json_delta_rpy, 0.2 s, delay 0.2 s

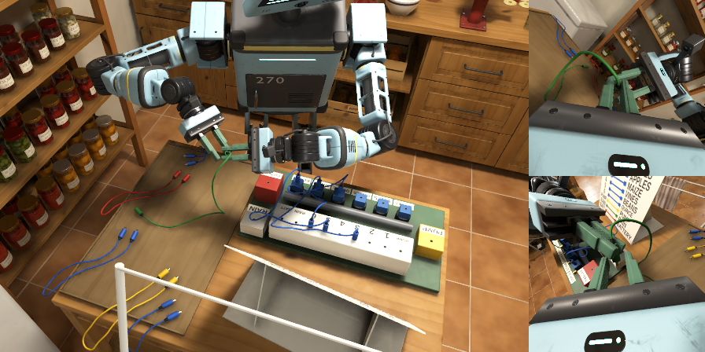R 489 -184 226, 64 57 -52, 67 -74 1, 29. L 504 -169 240, -11 -97 -21, -82 -3 57, 13. Base. Camera 1311 -75 1023, -68 0 -73, 0 100 1

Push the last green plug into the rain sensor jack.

{"right": {"position": {"x": -10.6, "y": -26.8, "z": 0.6}, "rotation": {"roll": -2.4, "pitch": 0.5, "yaw": 2.3}}, "left": {"position": {"x": 8.9, "y": 18.3, "z": 8.1}, "grip": 0.00}}
